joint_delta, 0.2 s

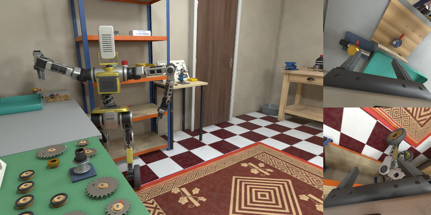R joints 57 110 -137 113 -43 10 -125, 62 -414 602, 14 32 -94, -91 41 0, 110. L joints 35 116 -30 79 -70 102 -74, 242 623 1008, 0 0 -100, -77 -64 0, 89. Torso joints 289. Base. Camera -1733 -201 1244, 95 -13 -28, -14 -99 -2

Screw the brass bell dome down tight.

done
